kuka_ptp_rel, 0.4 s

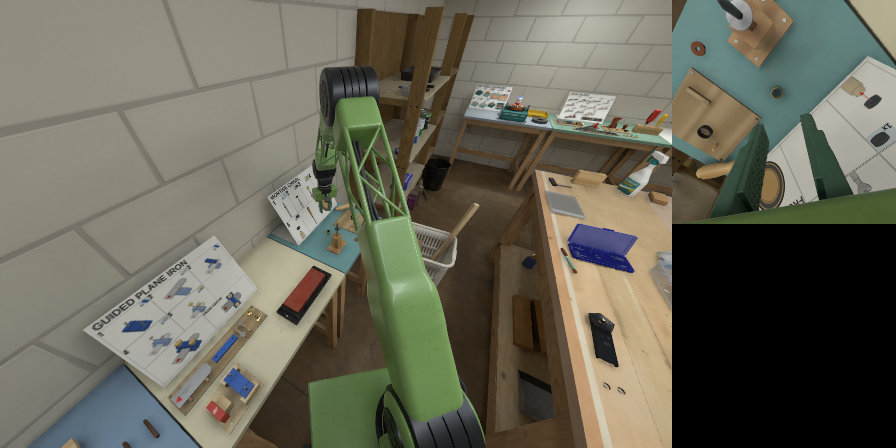R joints -6 49 94 0 36 -11, 920 88 170, 0 0 -100, -28 96 0, 34. Torso joints 806. Base. Head -9 42. Camera 23 181 884, 74 -12 -67, -16 -99 0

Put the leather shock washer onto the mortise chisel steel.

PTP_REL {A1 4.53, A2 1.45, A3 5.50, A4 -0.40, A5 -7.00, A6 -14.54}
